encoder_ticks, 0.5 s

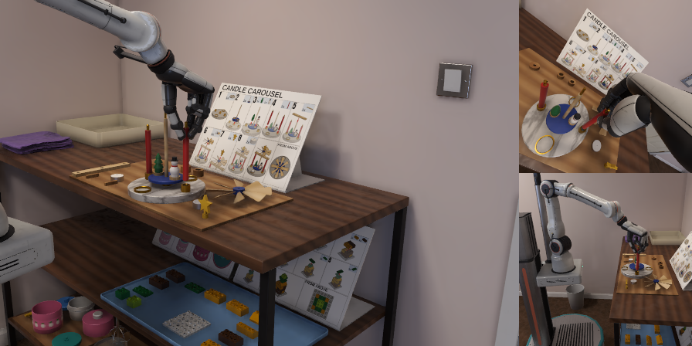R joints 27 -9 121 13 35 -40, 548 -180 188, 6 0 -100, 98 -20 6, 3, tips 22 53 176, 34 81 178, 9 73 177, -14 61 80, -31 60 72. Torso joints 473. Base. Camera -522 -1034 456, 83 49 -27, 51 -86 3
2359,1949,3424,2193,2449,1595,3,22,53,176,34,81,178,9,73,177,-14,61,80,-31,60,72,473,0,0,2048

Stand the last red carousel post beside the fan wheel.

2359,1945,3427,2173,2453,1610,0,22,65,172,32,70,175,9,71,176,-14,62,79,-31,59,72,473,0,0,2048
